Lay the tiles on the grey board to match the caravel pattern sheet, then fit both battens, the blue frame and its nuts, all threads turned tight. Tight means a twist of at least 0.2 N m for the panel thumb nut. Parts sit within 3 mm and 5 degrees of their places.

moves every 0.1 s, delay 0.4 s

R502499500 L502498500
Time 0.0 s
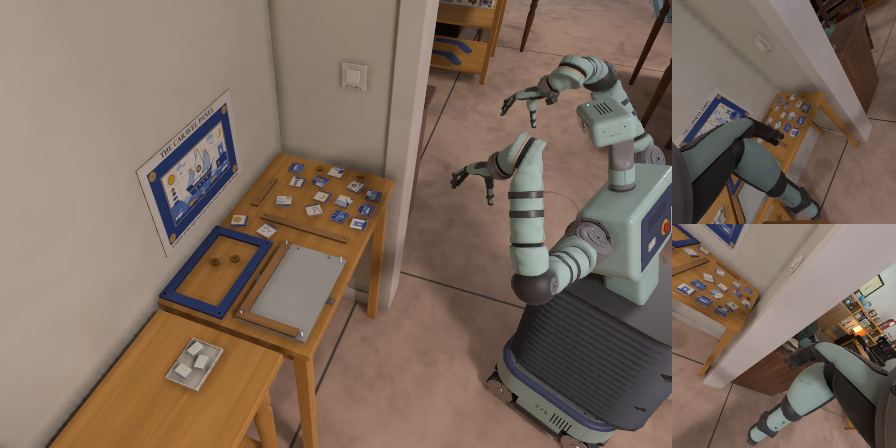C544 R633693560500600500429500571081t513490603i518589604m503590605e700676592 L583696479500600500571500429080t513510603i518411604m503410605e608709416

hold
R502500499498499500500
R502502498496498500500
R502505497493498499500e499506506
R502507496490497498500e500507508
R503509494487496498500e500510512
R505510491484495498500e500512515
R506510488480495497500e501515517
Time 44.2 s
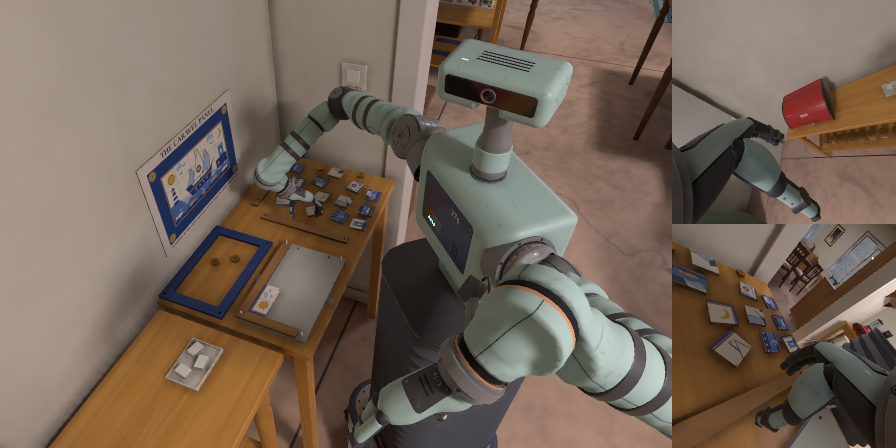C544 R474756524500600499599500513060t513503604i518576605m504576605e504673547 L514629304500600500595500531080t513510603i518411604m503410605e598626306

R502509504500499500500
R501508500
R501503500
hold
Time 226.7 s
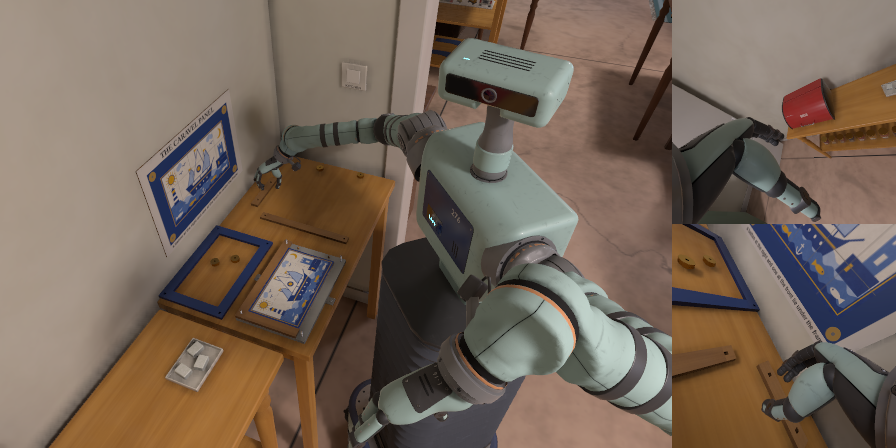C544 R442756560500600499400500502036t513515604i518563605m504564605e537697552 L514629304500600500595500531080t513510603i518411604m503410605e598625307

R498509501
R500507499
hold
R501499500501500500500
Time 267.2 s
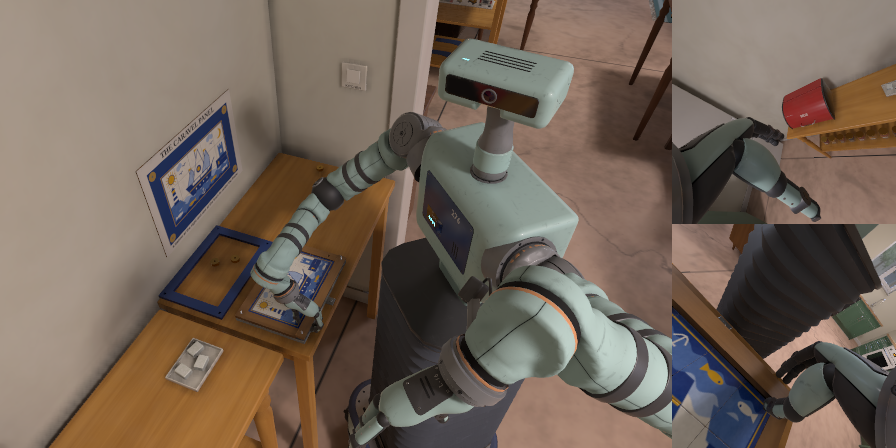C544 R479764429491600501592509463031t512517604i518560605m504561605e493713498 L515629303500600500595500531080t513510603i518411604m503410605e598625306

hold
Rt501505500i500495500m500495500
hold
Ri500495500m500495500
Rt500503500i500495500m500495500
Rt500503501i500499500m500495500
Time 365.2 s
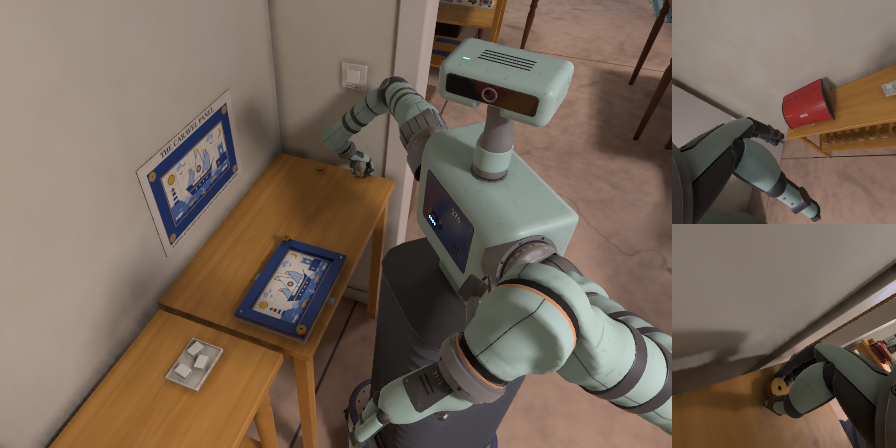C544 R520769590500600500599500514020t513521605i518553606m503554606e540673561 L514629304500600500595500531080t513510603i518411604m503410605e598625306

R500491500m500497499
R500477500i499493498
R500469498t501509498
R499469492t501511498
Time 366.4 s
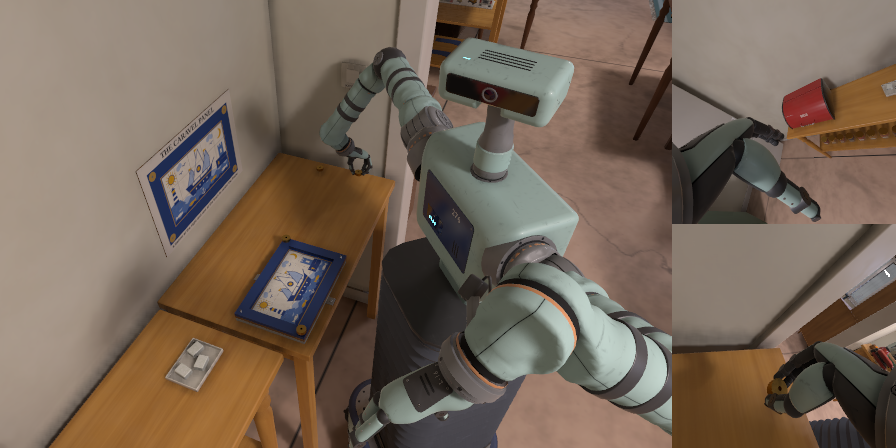C544 R517755573499600501597500523018t513522605i518552606m503553605e535652561 L515629304500600500595500531080t513510603i518411604m503410605e598625306

R490499439499492500500
R489500438499492500500
R489500438499491500500
R489499439499491500500
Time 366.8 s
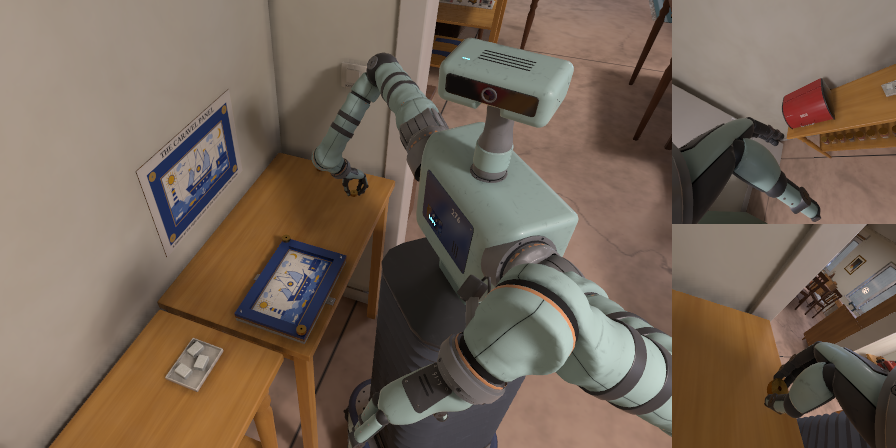C544 R512755546500600501593500536018t513522605i518552606m503553605e531655560 L514629304500600500595500531080t513510603i518411604m503410605e598625306

R489499439499491500500
R489499439500491500500
R490499443500492500500
R492499451499493500500
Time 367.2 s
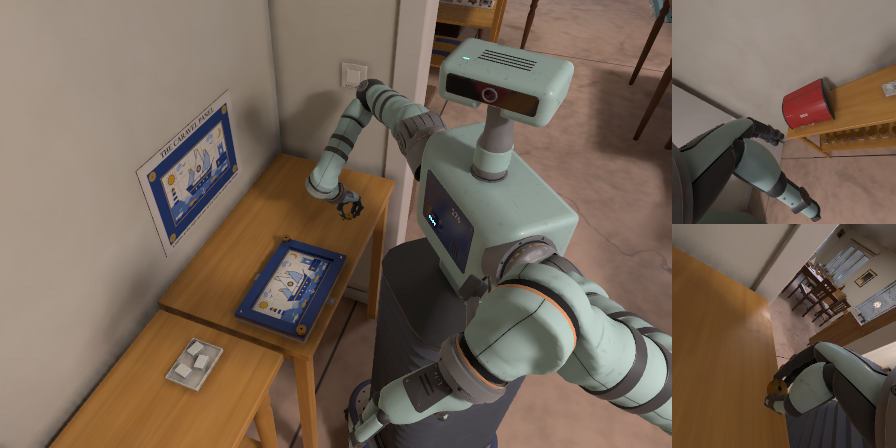C544 R507755519500600500588500548018t513522605i518552606m503553605e524673557 L514629304500600500595500531080t513510603i518411604m503410605e598625306

R495499467499496500500e480517475
R498498486
hold
hold
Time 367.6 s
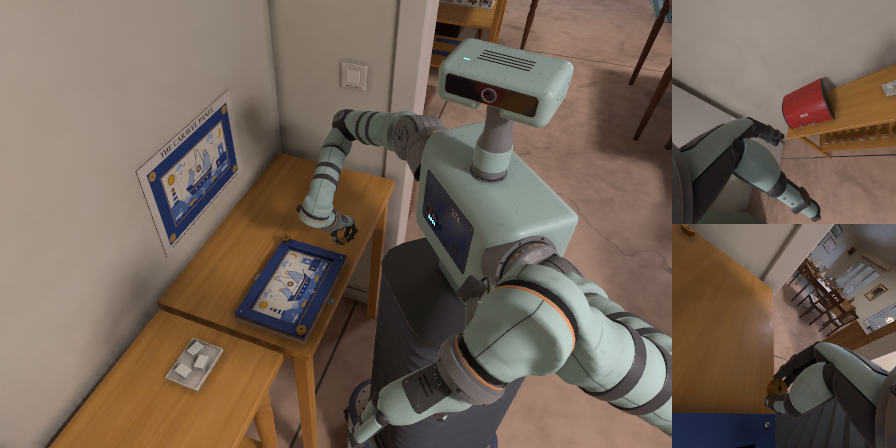C544 R502756494500600501580499560018t513522605i518552606m503553605e507689544 L514629303500600500595500531080t513510603i518411604m503410605e598625306

R501499501
R501502501
R502508502
R502510502
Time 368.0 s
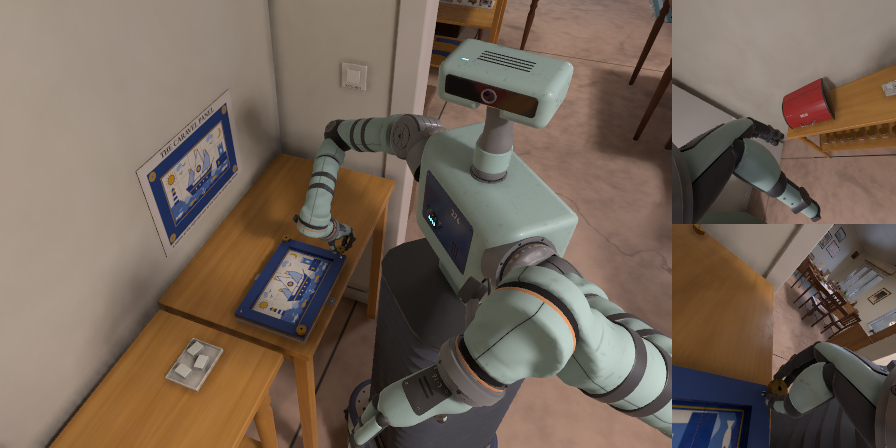C544 R501755487500600500579500561018t513522605i518552606m503553605e502693537 L514629303500600500595500531080t513510603i518411604m503410605e598625306

R502507501499500501500
R501504501
R500503501
R501502501500513500500
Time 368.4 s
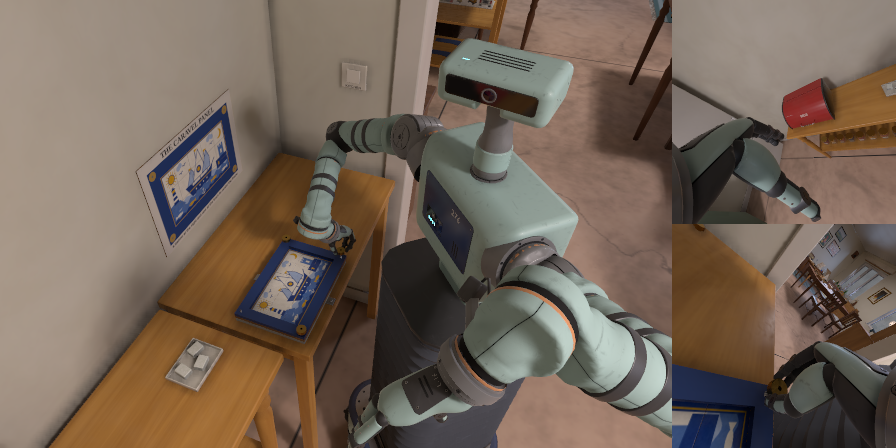C544 R502758488500600500579500561018t513522605i518552606m503553605e503694537 L514629303500600500595500531080t513510603i518411604m503410605e598625306

R502501500500536500500
R502500500500551500500e524498519
R502499500499556500500t501512497m501498499
R502499500499558500500
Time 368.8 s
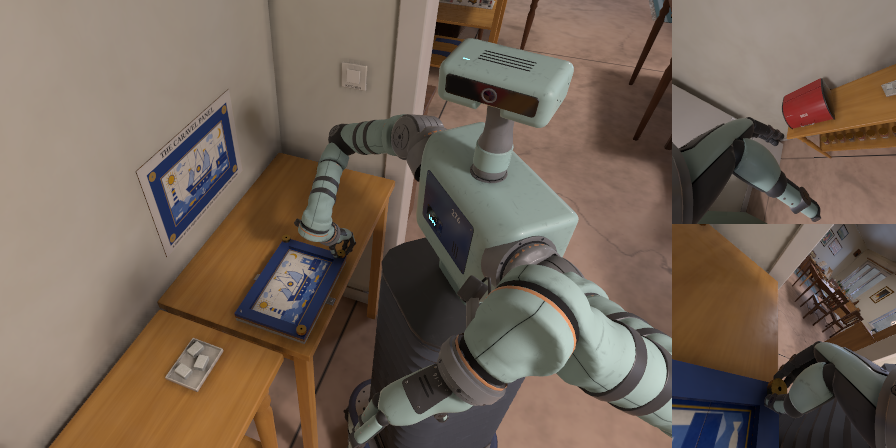C544 R502761488500600499579501561018t513522605i518552606m503553605e504696537 L514629303500600500595500531080t513510603i518411604m503410605e598625306

R502500500500558500500
R502500500500557500500e544494521
R501499499499557500500
R501499500499545501500
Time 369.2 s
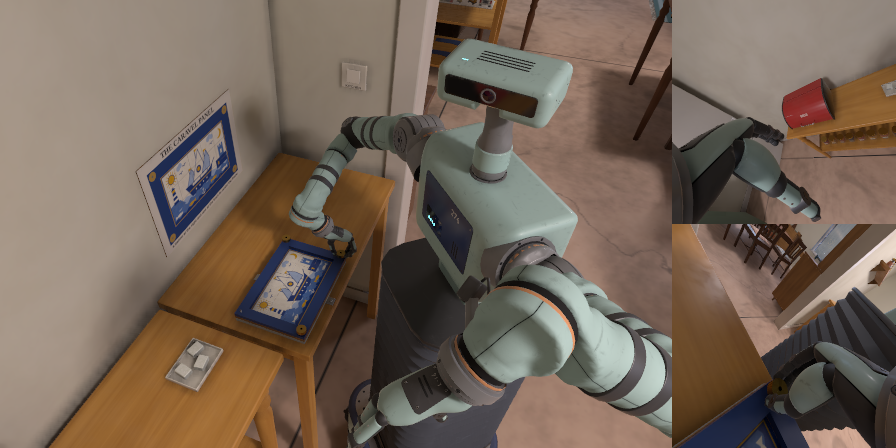C544 R502761488500600500599500487018t512522604i518552606m503553605e513695544 L514629304500600500595500531080t513510603i518411604m503410605e598626306

R501499501499521501500
hold
R500500500500501500500t505511497m500496499
hold
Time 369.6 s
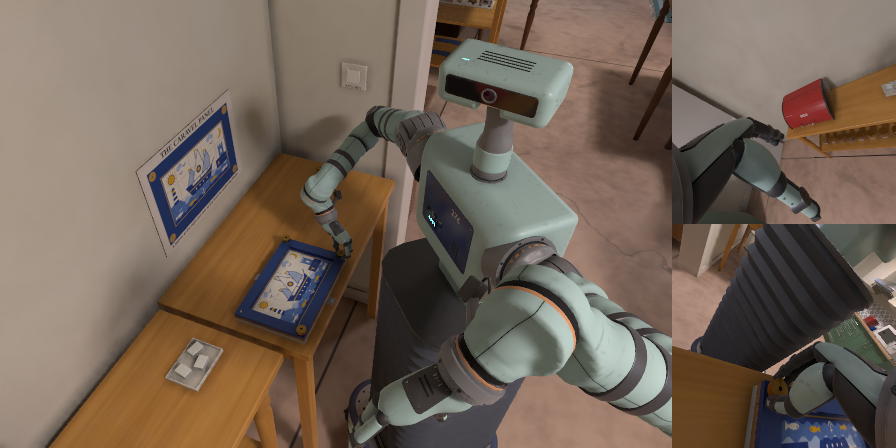C544 R502761487500600500556500417018t511522604i518552606m504554605e531692553 L514629304500600500595500531080t513510603i518411604m503410605e598626306

hold
Rt502506499i500496499m500498500
Rt499500500i500499500m500501500
Rt499499500i500501500
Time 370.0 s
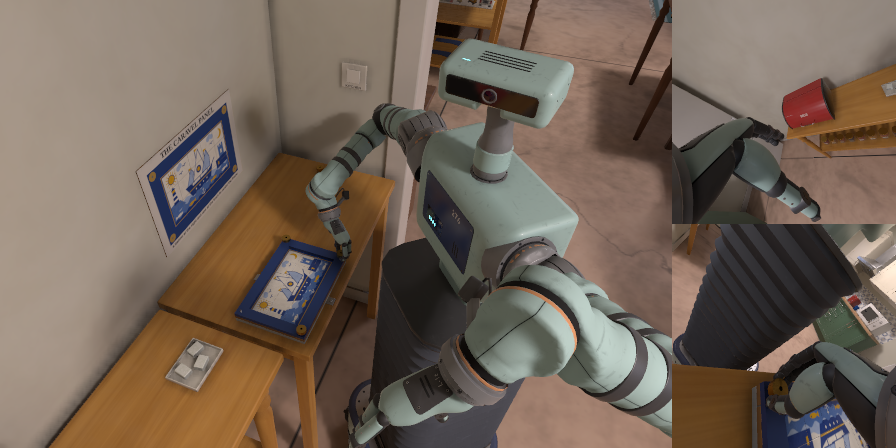C544 R502761487500600500547500412018t511522604i518552606m504554605e536691555 L514629303500600500595500531080t513510603i518411604m503410605e598626306

Rt500499500i500502500m500502500
Rt500498500i500502500m500502500
Rt500497500i500503500m500503500
Rt501492500i500511499m500508500
Rt501488500i500515499m500513500
Rt501490500i500513499m500512500
Rt501495500m500507500
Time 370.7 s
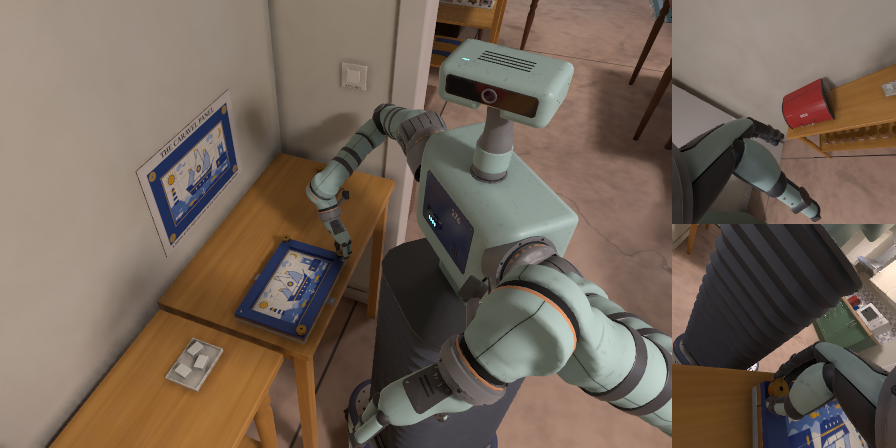C544 R502761488500600500547500412022t511520604i518554606m503556605e536691555 L514629303500600500595500531080t513510603i518411604m503410605e598626307

hold
hold
hold
hold
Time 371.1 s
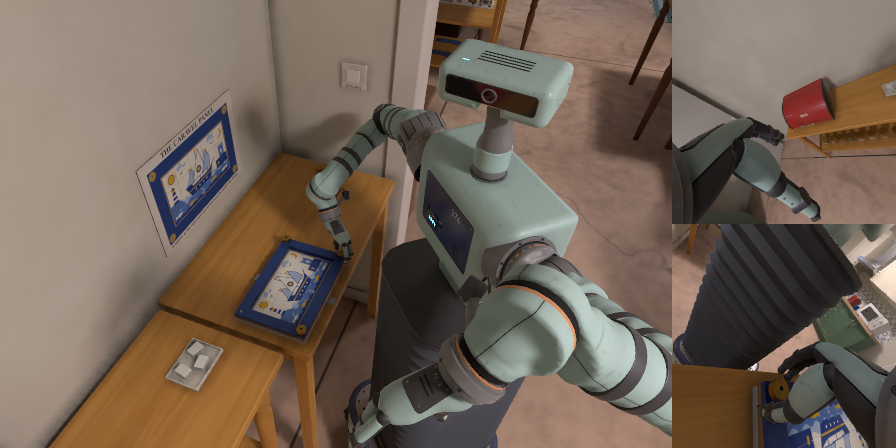C544 R502761488500600500547500412046t512510604i518568605m503568605e536691555 L514629304500600500595500531080t513510603i518411604m503410605e598626307

R500498500500487500500
R500498500500464500500
R500499501500448500500e458508483
R499499501501443500500
R499498501501442500500
R500498501501442500500
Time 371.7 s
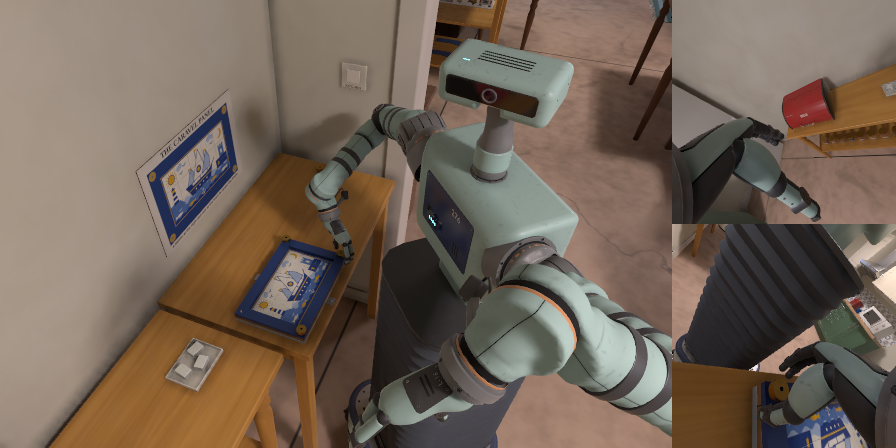C544 R502761488500600500549500413050t512508604i518571605m503570605e534691554 L514629304500600500595500531080t513510603i518411604m503410605e598626307

R500498500501442500500e469509476
R500498500501443500500
R500499500501443500500
R500499500500442500500
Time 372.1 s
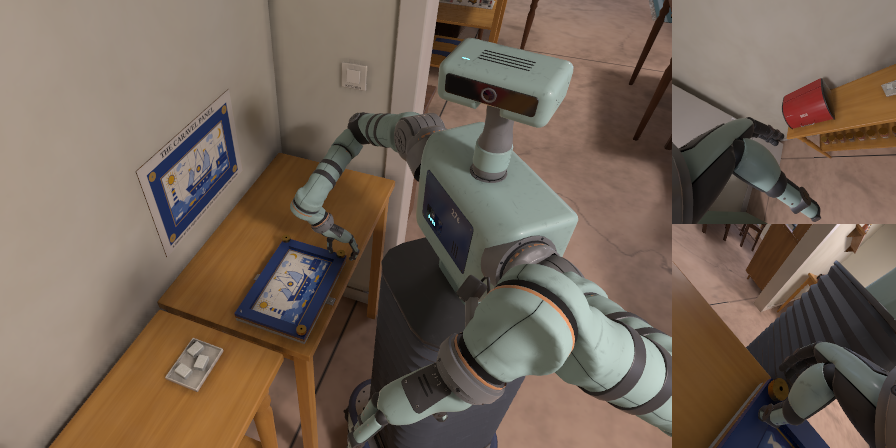C544 R502761488499600499598501482050t512508604i518571605m503570605e516694546 L514629304500600500595500531080t513510603i518411604m503410605e598625306

R500498500500455500500e484498487
R500499500501479500500
hold
R501499501
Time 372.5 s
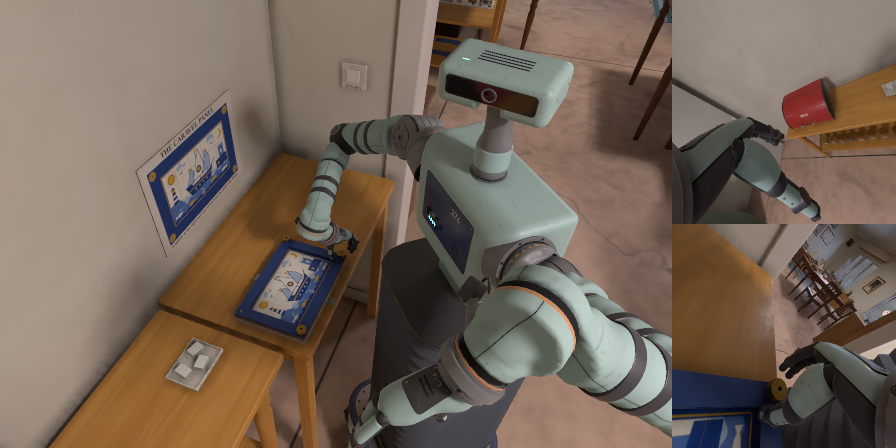C544 R502761488500600500577501563050t512508604i518571605m503570605e504697537 L514629303500600500595500531080t513510603i518411604m503410605e598625306

hold
hold
hold
R501499502
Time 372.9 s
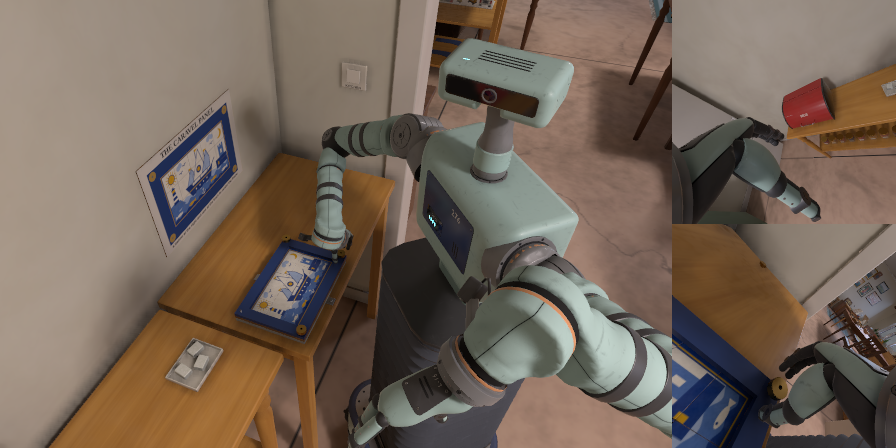C544 R501761488500600500546500589050t512508604i518571605m503570605e500696534 L514629303500600500595500531080t513510603i518411604m503410605e598625306

hold
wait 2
R505499507
R508500513
R503500515
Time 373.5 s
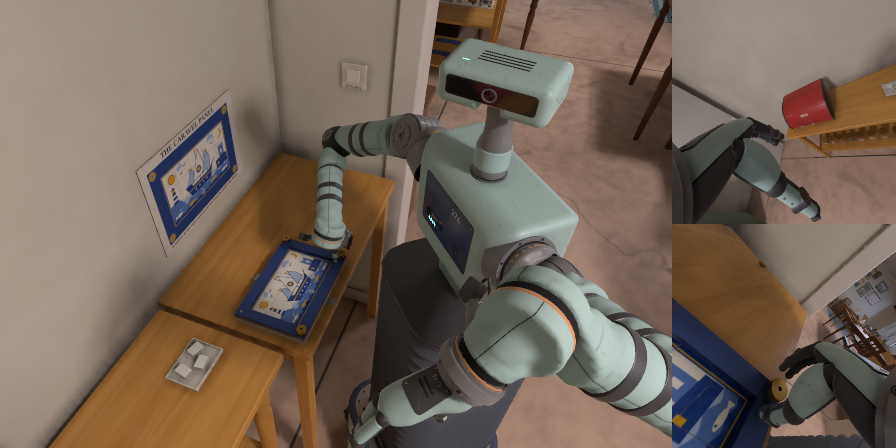C544 R501761488500600500546500589050t512508604i518571605m503570605e500696534 L514629303500600500595500531080t513510603i518411604m503410605e598625306

R497499515
R499499516
R506499517t502508500
R514499511t500510500
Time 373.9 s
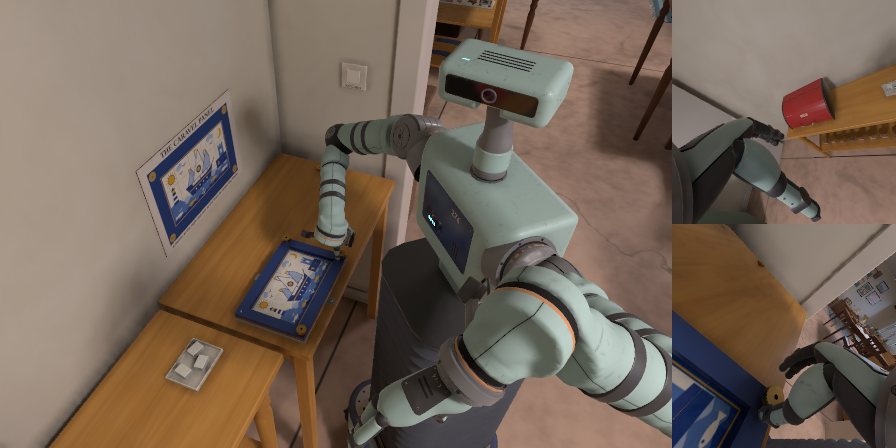C544 R503761491500600500546500589052t512506604i518571605m503570605e502696536 L514629303500600500595500531080t513510603i518411604m503410605e598625306

R519500503t497511500
R517499493500499500500t493509500
R511499485
R500499483t490498500
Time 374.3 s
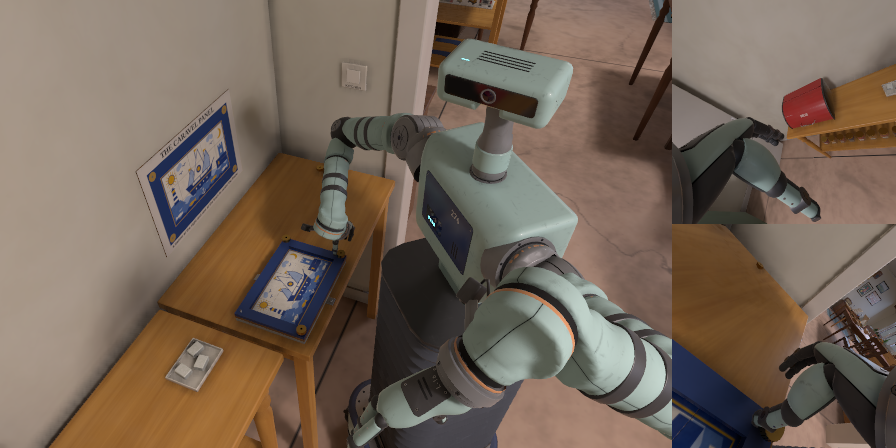C544 R503761497500600500546500589055t517503604i518571605m503570605e506693541 L514629303500600500595500531080t513510603i518411604m503410605e598625306

R491499485t493493501
R485500493t496489501
R484500501t501487501
R487500509t505490500e505498506
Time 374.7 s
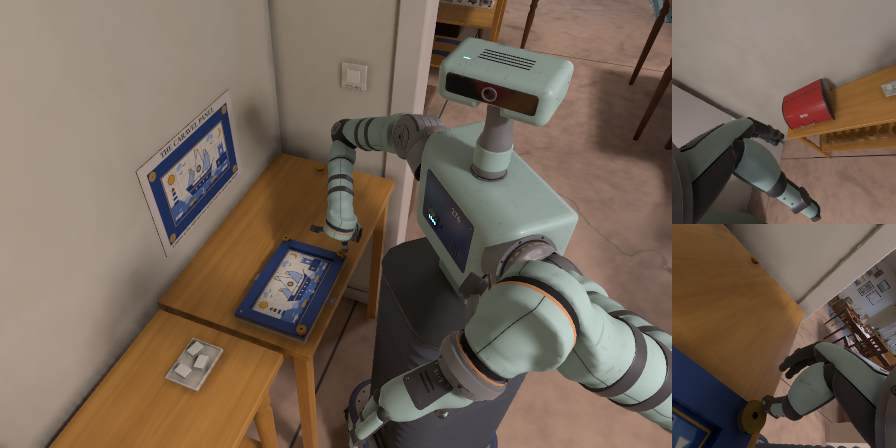C544 R509761495499600500546501589039t514519604i518571605m503570605e506694540 L515629304500600500595500531080t513510603i518411604m503410605e598625306

R492499515t509495501e511497511
R502499517t511501501e513496513
R511499515t509507501e512496512
R518499507t504511500
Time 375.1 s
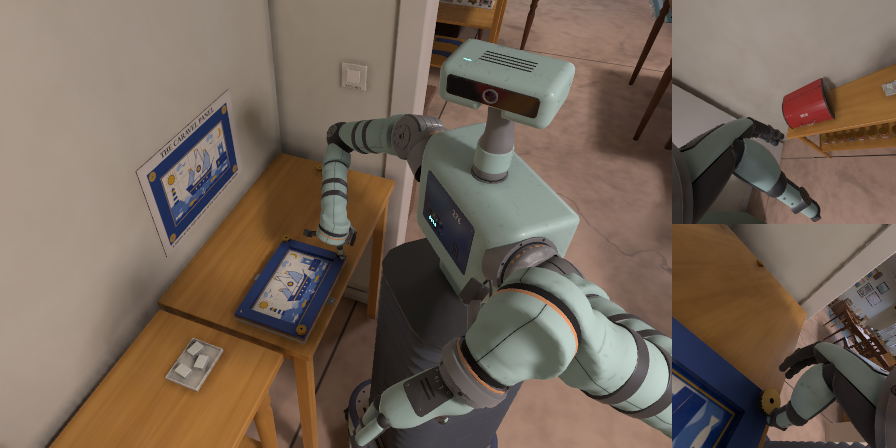C544 R503761492500600500545500589051t503507604i518571605m503570605e503695537 L515630303500600500595500531080t513510603i518411604m503410605e598625306

R519499497t497512500
R513499488t493511500
R507499483t485510501
R499499484t481504501
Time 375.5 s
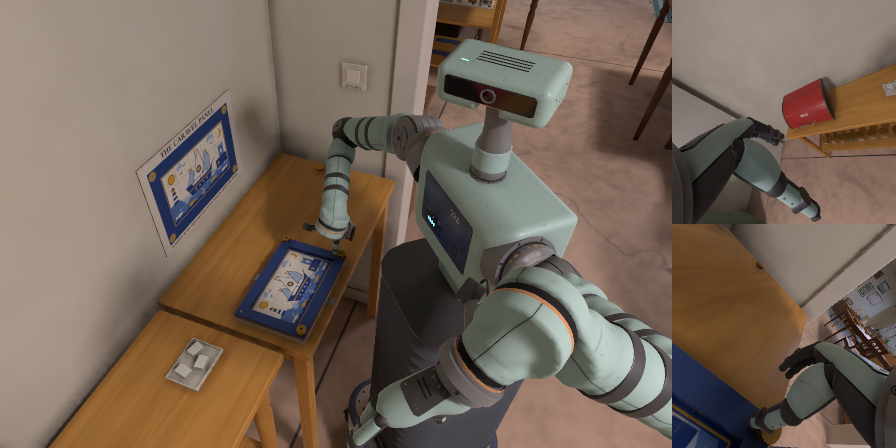C544 R504761498499600500546500589059t520499604i518571605m503570605e507694542 L514629303500600500595500531080t513510603i518411604m503410605e598625306

R493499488t477498502
R491500495t476490502
R491500502t476485501
R496500508t477483500
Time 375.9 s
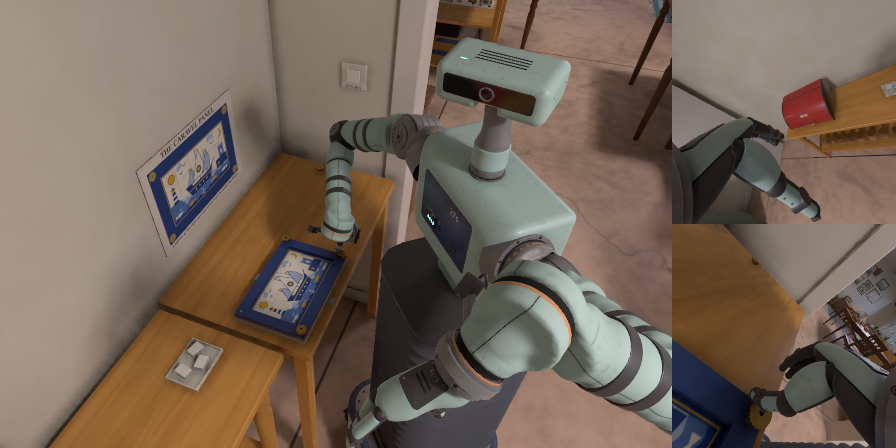C544 R507761494499600500547501588040t532518602i518571605m503570605e506695540 L514629304500600500595500531080t513510603i518411604m503410605e598626306

R503500513t480488498
R511499512t484493497
R518499508t487499498
R520498498t486505498
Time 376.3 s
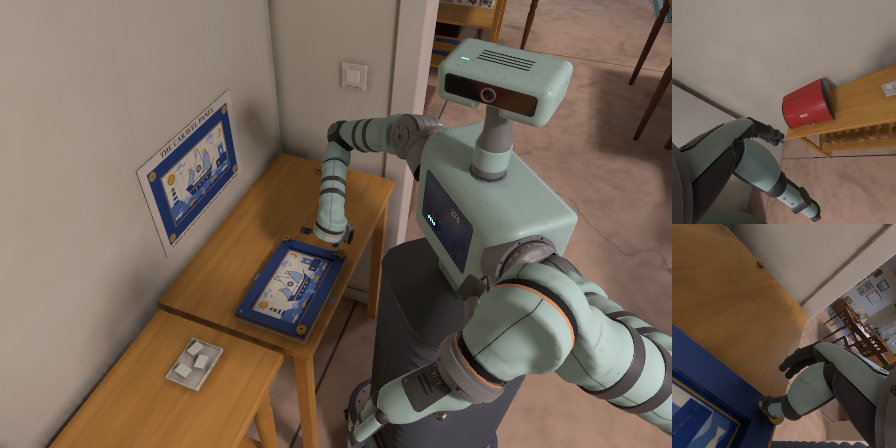C544 R502761494499600500546500589046t516512604i518571605m503570605e504694538 L514629304500600500595500531080t513510603i518411604m503410605e598625306

R519498489t483511498
R513498484t479513498e494511489
R506498483t476514498
R500499488t474515498
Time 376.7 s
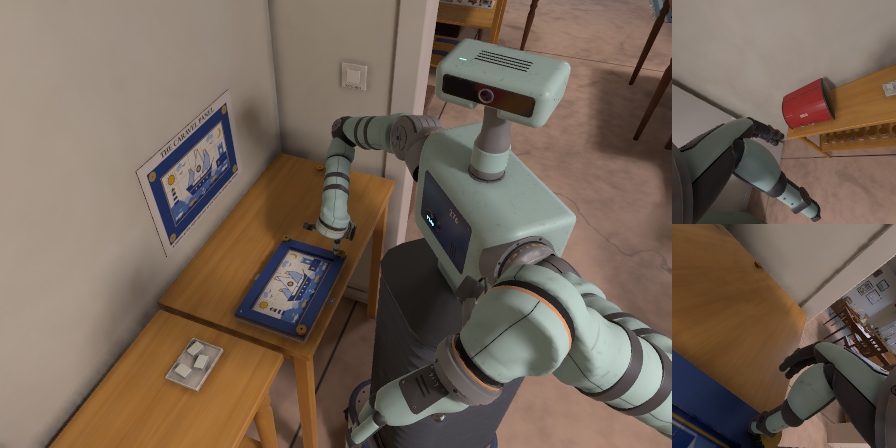C544 R504761498499600500547500588063t517495604i518571605m503570605e507693542 L513629304500600500595500531080t513510603i518411604m503410605e598626306

R492499497t483516497
R488499506t504503501
R489499512t513497503
R495500515t516496503
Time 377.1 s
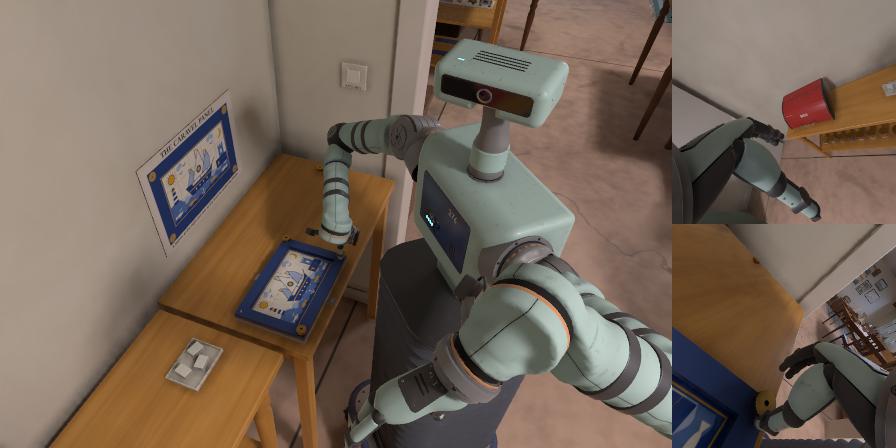C544 R506761492500600500547500588054t505504603i518571605m503570605e505696538 L514629303500600500595500531080t513510603i518411604m503410605e598626306

R502500517t521502503
R510500514t524509503
R514500509t526515503
R511501501t526518502
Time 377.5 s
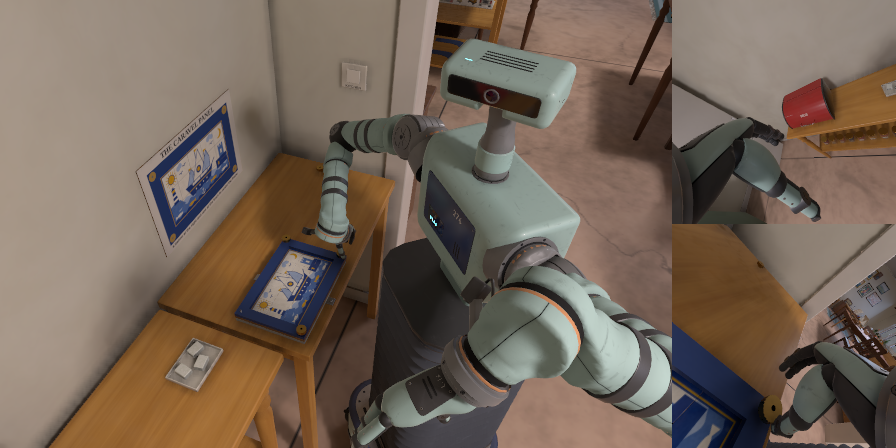C544 R503761494500600500545500589055t495503601i518571605m503570605e505695539 L515629303500600500595500531080t513510603i518411604m503410605e598625306

R505501492t524515500
R496500487t518509499
R488500486
R483500493500501500500t509494500
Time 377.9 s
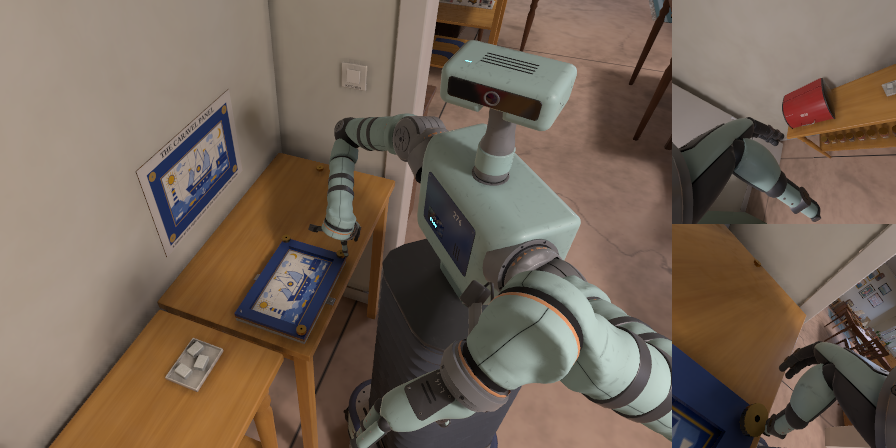C544 R508761496500600500544500590057t502501603i518571605m503570605e508694542 L515630302500600501595500531080t513510603i518411604m503410605e598625307

R480499500t508484502e493494499
R482500507t508475504e497491503
R489502512t505469504
R501501513t497475501
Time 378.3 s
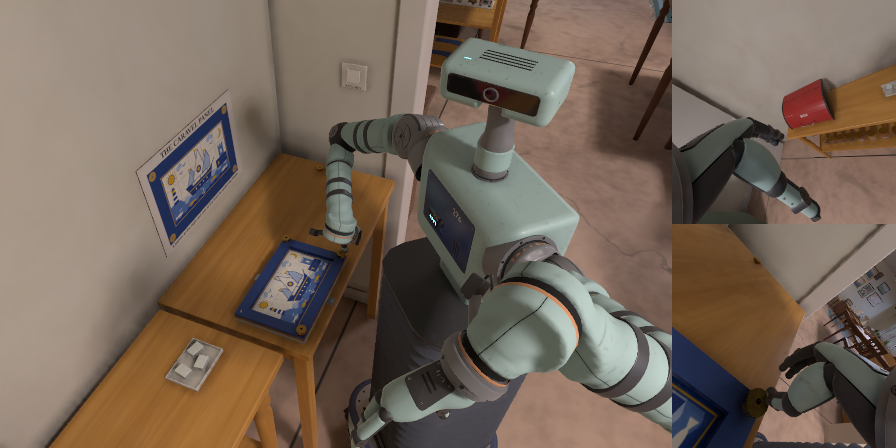C544 R508761492500600500545500589028t517530601i518571605m503570605e504696538 L515629304500600500595500531080t513510603i518411604m503410605e598625307

R511499512t490494500
R517498504t489503500
R518498495t493506501
R513499487t489504501
